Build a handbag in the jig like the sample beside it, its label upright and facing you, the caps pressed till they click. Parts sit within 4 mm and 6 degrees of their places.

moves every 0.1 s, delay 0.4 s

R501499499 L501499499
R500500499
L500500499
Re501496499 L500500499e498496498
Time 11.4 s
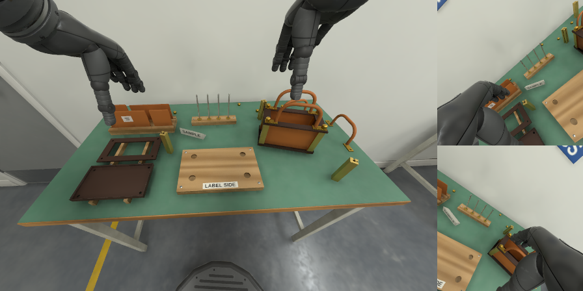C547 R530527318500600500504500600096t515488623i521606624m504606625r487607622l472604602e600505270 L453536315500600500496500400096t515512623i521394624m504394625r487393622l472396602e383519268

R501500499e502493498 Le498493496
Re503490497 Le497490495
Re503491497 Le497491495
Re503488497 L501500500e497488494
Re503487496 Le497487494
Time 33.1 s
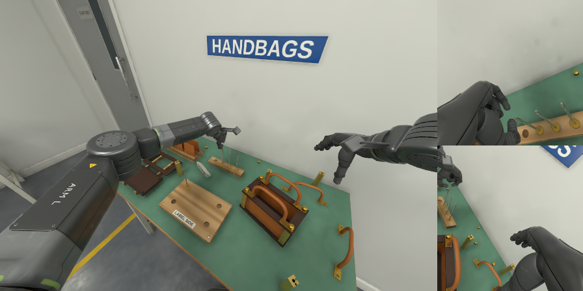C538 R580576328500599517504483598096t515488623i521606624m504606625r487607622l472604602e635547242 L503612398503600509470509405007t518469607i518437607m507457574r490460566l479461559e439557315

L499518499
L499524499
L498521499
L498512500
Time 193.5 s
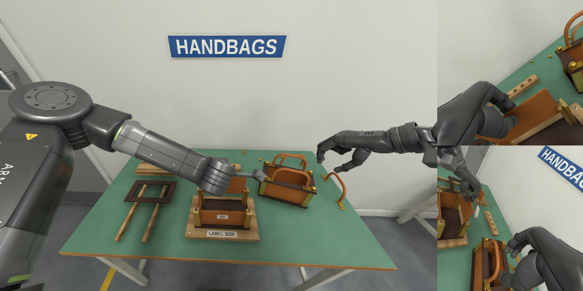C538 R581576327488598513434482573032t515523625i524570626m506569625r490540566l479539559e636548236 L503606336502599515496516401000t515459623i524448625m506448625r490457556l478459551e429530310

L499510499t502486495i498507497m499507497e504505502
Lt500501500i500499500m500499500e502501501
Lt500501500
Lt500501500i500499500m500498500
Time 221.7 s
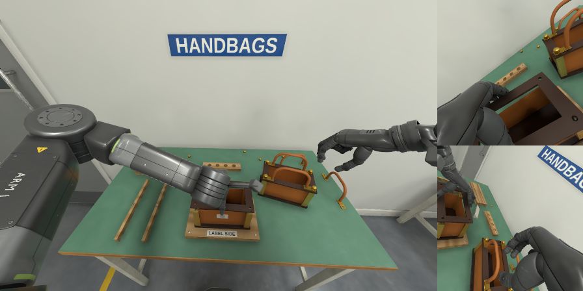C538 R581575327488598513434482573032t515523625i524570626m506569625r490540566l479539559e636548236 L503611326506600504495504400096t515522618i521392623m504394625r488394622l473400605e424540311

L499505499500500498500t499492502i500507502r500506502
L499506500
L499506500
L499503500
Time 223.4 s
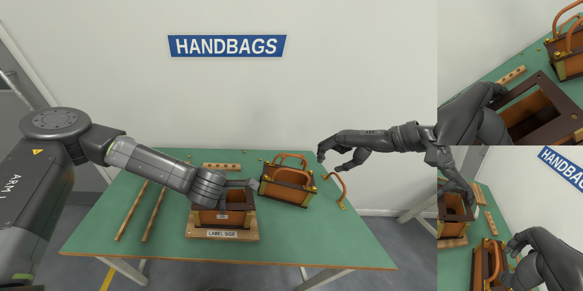C538 R581575327488598513434482573032t515523625i524570626m506569625r490540566l479539559e636548236 L503611326511599504496504400096t516521618i521392623m504394625r488394622l473400605e421541311

L500506499499501504500t497493502m501505501
L499506500
L499507500
L498506500
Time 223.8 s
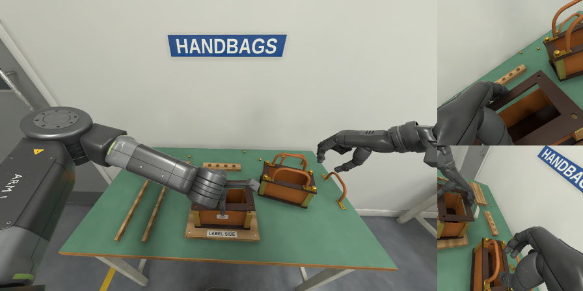C538 R581575327488598513433482573032t515523625i524570626m506569625r490540566l479539559e636548236 L503612326509600503496504400096t516521618i521392623m504394625r488394622l473400605e421541311

L499504499
Lr500506502
hold
hold
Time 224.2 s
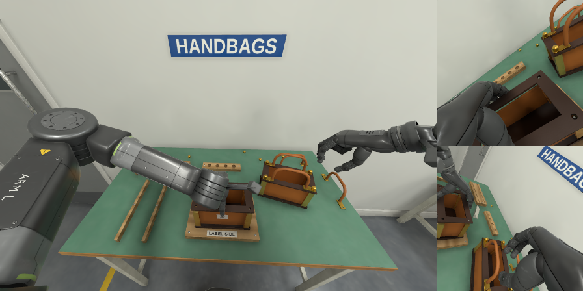C538 R581575327488598513434482573032t515523625i524570626m506569625r490540566l479539559e636548236 L503614326507600503495503400096t515521618i521392623m504394626r488394622l473400605e423542311

L499504499
L499508499t497494502i500505502m500504500r500504501
L499508499t499498501i500502501m500501500r500501500
Lt500501500i500500499m500499500r500499500
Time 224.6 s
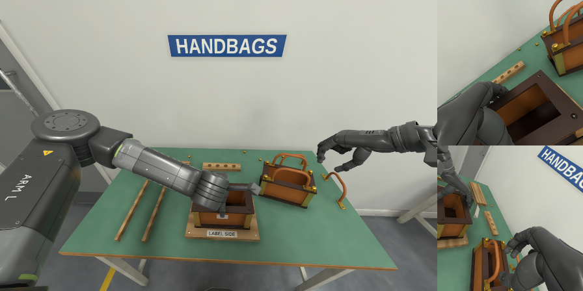C538 R581575327488598513433482573032t515523625i524570626m506569625r490540566l479539559e636548236 L503615326507600502495503400096t515521618i521392623m504394626r488394622l473400605e423543312

Lt500501499i500499499m500499499r500499499
Lt500501499i500498499m500498499r500498499l500498499
Lt500502498i500497498m500497498r500497498l500497498
Lt501505497i500493496m500492496r500493496l500494496
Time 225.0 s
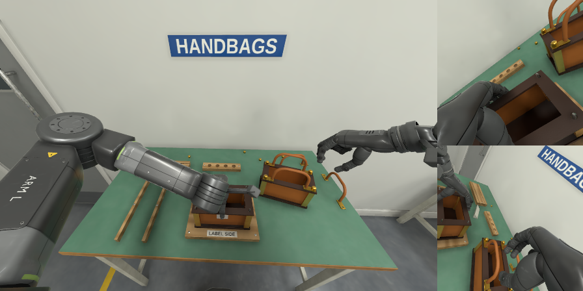C538 R581575327488598513434482573032t515523625i524570626m506569625r490540566l479539559e636548236 L503618326507600502495503400096t515522618i521391623m504393625r488393622l473400605e424544312

Lt498506496i500491494m500488493r500491494l500488492
Lt499503498m500491494r500491494l499484488
Lt500499500r500494496
Lt501497501l499495496
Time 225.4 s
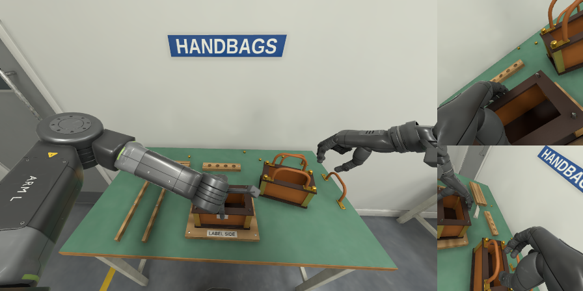C538 R581575327488598513434482573032t515523625i524570626m506569625r490540566l479539559e636548236 L503618326507600502495503400096t515525616i521388621m504390624r488390620l473399604e424545312

Ll499497498
hold
hold
R502504509500502501500t501504499i500498499 L498486500
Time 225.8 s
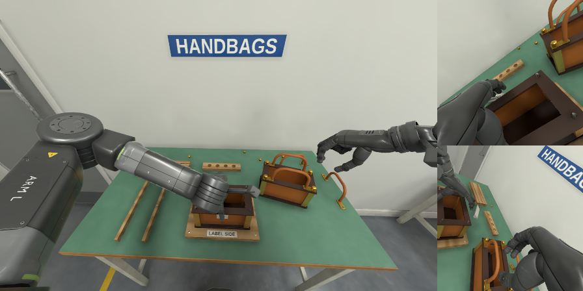C538 R581575327488598513434482573032t515523625i524570626m506569625r490540566l479539559e636548236 L503618326507600502495503400096t515528614i521380615m504380617r487380613l472385594e424545312

R506509520500506502500t501508498i499496499m500497499r500500498l500500499 L494472500500501500500e493480494
R510516534500510504500t500503500i500499500m501500500r501500500l500500501 L480462502501505500500
R513520544500512505500t500505500i500498500m500498500r500500499l500500499 L465463503502510500500
R515524550499514505500t500497501i500501501m500500501r500500501l500500501 L450468504503514500500
R515525553499515505500i500501500 L443471505503516500500e426490456
R515525552500515505500 L441474505503516500500e425494447
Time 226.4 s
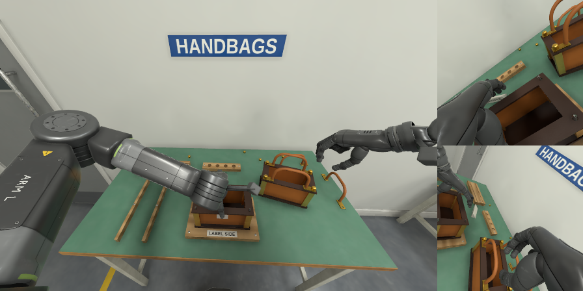C538 R583578332487598513437481576024t515528623i524567625m506568624r490540565l479539559e635546239 L502612326507600503494503400096t516525615i521380615m504380617r487379613l472384593e420539310

R517525552501515506500t500498500 L441474505504517500500e432500440
R518525552501515506500 L442475504504517500500e439508436
R518525553500516506500 L442475505504517500500e446514434
R516524552500516505500 L442475505503516500500e456517436
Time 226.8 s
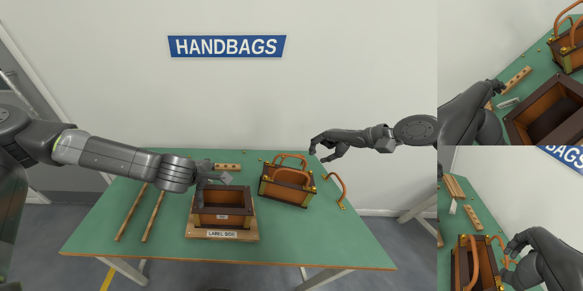C538 R588586348483597514451479585026t515527624i524568625m506568625r490540566l478539559e633543248 L486601328507600505479506402096t516525615i521380615m504380617r487379613l472384593e400535299

R517525553500516506500 L440474506503517500500
R517526553501516506500 L441474505503517500500
R517527552501516506500 L442475505504517500500
R515530546501513504500 L446477504504516501500
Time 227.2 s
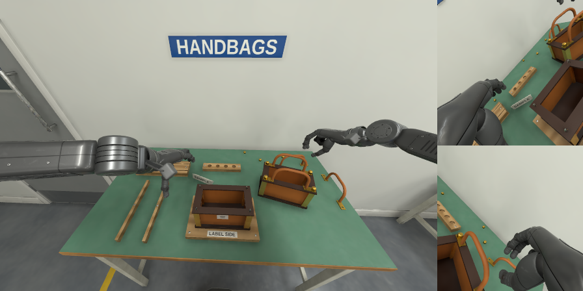C538 R595597371478596518472476593028t515525624i524568625m506568625r490540566l478539560e626544267 L462591330509599508456511411096t516525615i521380615m504380617r487379613l472384593e372539270

R512534537500511504500 L450479504503515501500
R507535522 L462483503502512501500
R503529509 L475488502501508500500
R502518501 L488493500501504500500
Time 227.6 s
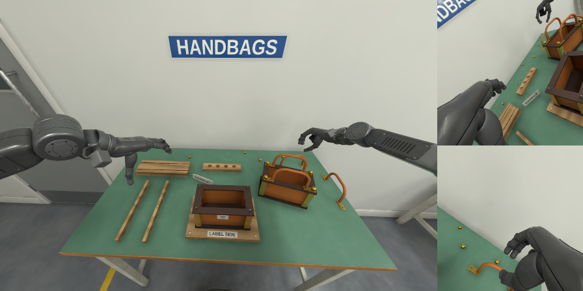C538 R601607391474594523493475597028t515525624i524568625m506568625r490540566l478539560e617553283 L440582332512599510438515423096t516525615i521380615m504380617r487379613l472384593e365547252

hold
hold
hold
hold
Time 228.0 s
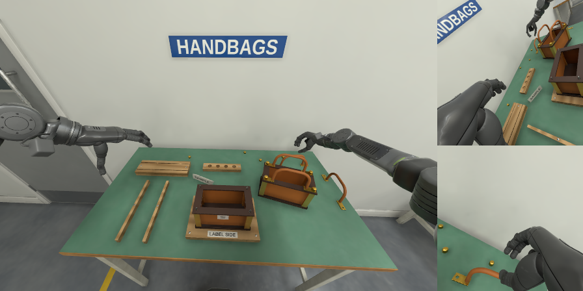C538 R604620399473593524501475597028t515525624i524568625m506568625r490540566l478539560e610563289 L427576334513598511428517433096t516525615i521380615m504380617r487379613l472384593e364550248

hold
hold
R500498499 L501499498
hold
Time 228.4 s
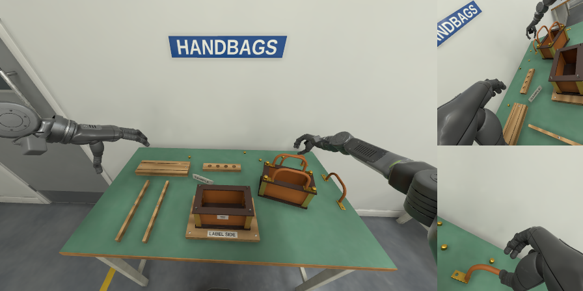C538 R604621399474593524501475597028t515525624i524568625m506568625r490540566l478539560e610563289 L426576334513598511428517433096t516525615i521380615m504380617r487379613l472384593e364550248

L501499498
R500498499
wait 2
R500509499
R500519499
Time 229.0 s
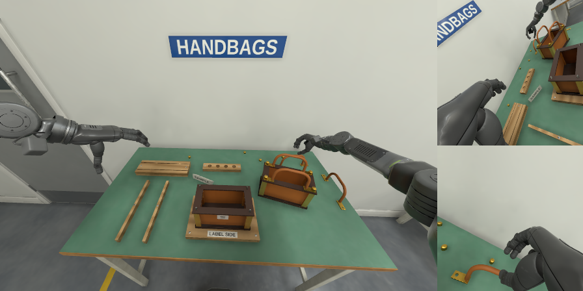C538 R604621399474593524501475597028t515525624i524568625m506568625r490540566l478539560e610563289 L427576334513598511428517433096t516525615i521380615m504380617r487379613l472384593e364550248

R499526499
R500523499
R499515499
R500506499
hold
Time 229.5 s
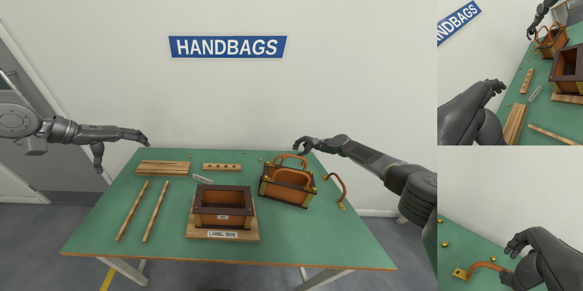C538 R604625399474593524501475597028t515525624i524568625m506568625r490540566l478539560e609566290 L427576334513598511428517433096t516525615i521380615m504380617r487379613l472384593e364550248

Rt500503500i500498500m500497500
Rt500505500i500496500m500495500
Rt500505500m500495500
Rt500504500i500496500m500495500
